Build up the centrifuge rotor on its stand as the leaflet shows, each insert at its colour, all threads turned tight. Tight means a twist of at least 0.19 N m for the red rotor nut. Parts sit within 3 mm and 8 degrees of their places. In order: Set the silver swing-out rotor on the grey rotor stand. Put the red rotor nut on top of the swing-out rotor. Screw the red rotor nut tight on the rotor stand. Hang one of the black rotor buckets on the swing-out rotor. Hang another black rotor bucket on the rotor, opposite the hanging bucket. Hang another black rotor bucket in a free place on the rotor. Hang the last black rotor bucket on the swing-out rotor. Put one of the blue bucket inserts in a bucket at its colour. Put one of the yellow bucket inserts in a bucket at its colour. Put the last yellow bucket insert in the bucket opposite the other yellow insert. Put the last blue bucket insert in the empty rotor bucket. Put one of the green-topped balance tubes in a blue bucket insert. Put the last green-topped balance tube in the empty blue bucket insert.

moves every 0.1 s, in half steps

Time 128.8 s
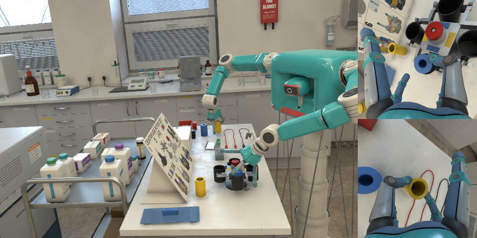C516 R547651737524579557592500461036t500476623i584500618m500525622r416500618e570565753 L547641546444574538556500583056t500535623i593500612m500466623r408500612e635572495

R495466442500528500500 L487462421506484511500t500501500r498500498
R493462432500532500500 L487464416506484514500r498500498
R494460425500534500500i498500501r502500501 L488466420506486514500
R493460424500536500500 L491472435505488510500r496500497
R494462425500536500500 L493482456503492505500
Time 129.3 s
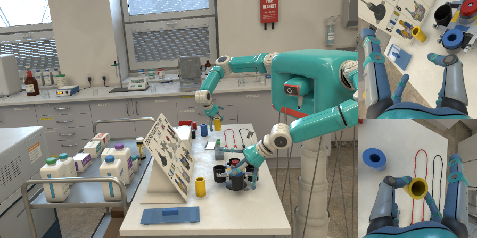C516 R546641718540579547576501435036t500476623i580500620m500525622r421500620e563567745 L543632525432565533544500590058t500536623i593500612m500465623r410500614e644570491

R493462427500536500500 L496488478502496504500
R493460427499536501500i498500501r502500501 Lr497500497
R494460425499536501500 L501496499r497500497
R494462425499536499500e477486463 Lr497500497
R494462425499536499500e475476459
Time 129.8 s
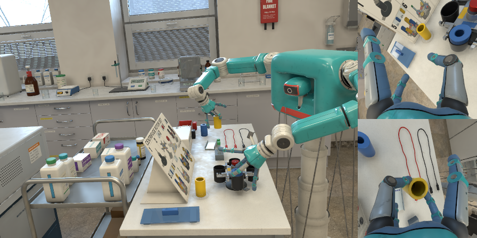C516 R544631696554579531550500413036t500476623i578500621m500525622r422500621e556566735 L542631522430564532542500591058t500536623i593500612m500465623r407500611e646570491

R494462425500536500500e479484463
R496466424500536500500e482496466
R496472424499536501500
R495480421499538501500
R494488420500538500500
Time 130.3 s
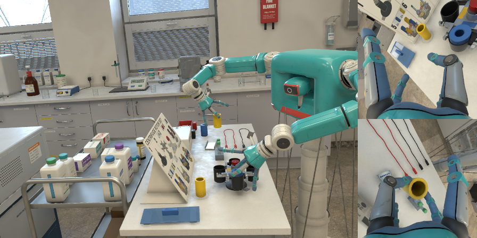C516 R542623677560579513520500402036t500476623i578500621m500525622r422500621e551564726 L542631522430564532542500591058t500536623i593500612m500465623r407500611e646570491

R495496418500536500500
R494498417499536501500
R494496417499536501500e489506464
R495496418499536501500
R497498417500536500500
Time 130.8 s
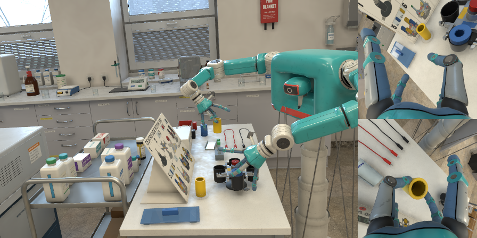C516 R539623651560579489482500402036t500476623i578500621m500525622r422500621e548567715 L542631522430564532542500591058t500536623i593500612m500465623r407500611e646570491

R497498417500536500500
R494498417499536501500
R495498415499538501500
R497500417499538501500
R495500418499536501500
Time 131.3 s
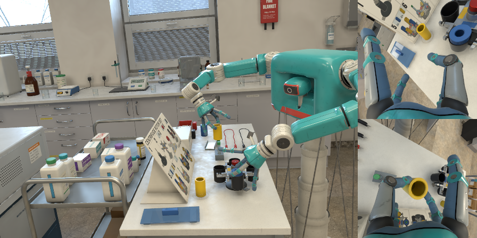C516 R537623626553579469449500414036t500476623i578500621m500525622r422500621e546570705 L542631522430564532542500591058t500536623i593500612m500465623r407500611e646570491

R495502418499536501500
R495502418500536500500
R497502417500536500500e500502457
R497504417499538501500e500498457
R497504417499538501500e502498453
